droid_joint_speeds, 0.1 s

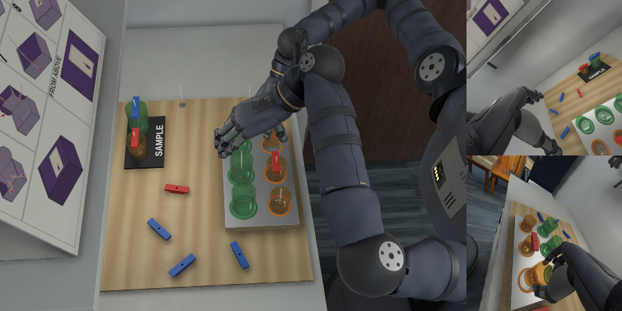R joints 35 85 -38 122 98 -55 -24, 421 -294 104, 1 0 -100, 58 82 0, 27, tips 15 18 124, 15 75 125, 7 45 63, -10 42 56, -22 41 51. L joints 111 4 -76 88 -106 101 -100, 504 -83 344, 0 0 -100, -100 0 0, 96, tips 15 12 123, 21 -106 124, 4 -106 125, -13 -107 122, -28 -104 102. Torso joints 686. Camera 595 517 1140, -5 -58 -81, -100 10 0

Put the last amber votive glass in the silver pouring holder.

[-0.03, -0.08, -0.06, -0.02, -0.15, -0.07, 0.07, 0.88, 0.000, 0.000, 0.000, 0.000, 0.000, 0.000, 0.000, 0.000, 0.000, 0.000, 0.000, 0.000, 0.000, 0.000, 0.000, 0.00, 0.00, 0.00, 0.00, 0.00, 0.00, 0.00, 0.00, 0.000, 0.000, 0.000, 0.000, 0.000, 0.000, 0.000, 0.000, 0.000, 0.000, 0.000, 0.000, 0.000, 0.000, 0.000, 0.000]
